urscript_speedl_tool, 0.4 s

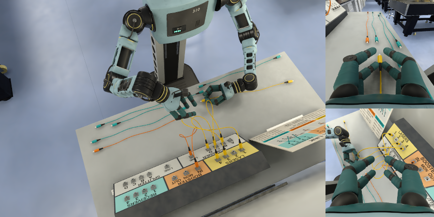R 78 777 326, 70 71 -10, -14 0 -99, 20, tips 19 -18 131, 19 18 131, -19 18 131, -19 -18 131. L 198 1040 498, -92 33 -23, -24 0 97, 14, tips 19 15 131, 19 -15 131, -19 -9 129, -19 11 130. Base. Camera 1075, -3 92 39, 100 3 0

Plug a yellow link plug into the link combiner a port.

speedl(in_tool([0.000, 0.000, 0.000, 0.00, 0.00, 0.00]), a=5) # right
rq_move(210) # right
set_thumb([0.000, 0.000, 0.000]) # right
set_index([0.000, 0.000, 0.000]) # right
set_middle([0.000, 0.000, 0.000]) # right
set_ring([0.000, 0.000, 0.000]) # right
speedl(in_tool([0.214, 0.051, -0.117, 0.17, -0.21, -0.10]), a=5) # left
rq_move(224) # left
set_thumb([0.000, 0.000, 0.000]) # left
set_index([0.000, 0.000, 0.000]) # left
set_middle([0.003, 0.003, -0.002]) # left
set_ring([-0.001, -0.006, -0.004]) # left
set_base([0.000, 0.000, 0.000])
